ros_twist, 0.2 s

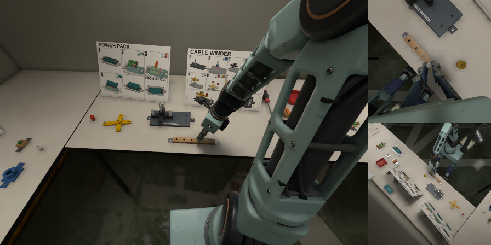R 401 28 857, 17 24 -96, 82 -57 0, 13. Base. Camera -3 130 1427, 65 -4 -76, -6 -100 0

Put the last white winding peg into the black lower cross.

twist: {linear: {x: 0.012, y: 0.014, z: 0.080}, angular: {x: 0.00, y: 0.00, z: -0.09}}
gripper: {position: 0.000}
cmd_vel: {linear: {x: 0.000, y: 0.000}, angular: {z: 0.00}}
